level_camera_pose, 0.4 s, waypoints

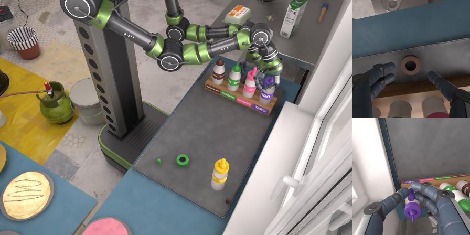R 357 895 849, -1 100 0, -83 -1 55, 5, tips 0 -12 145, 12 8 146, -12 11 147. L 372 1064 1093, 0 100 0, 69 0 -72, 61, tips 0 40 145, 12 -39 147, -12 -38 146. Base. Camera 1137, -1 79 61, 100 1 0
R589724462499600500417499555005t500500500i500500500m500500500 L593766523500600500569500428061t500500500i500500500m500500500 B500500500

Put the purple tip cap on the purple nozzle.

R604723481500600500405500530000t500505499i500497498m500492498 Lm500499500
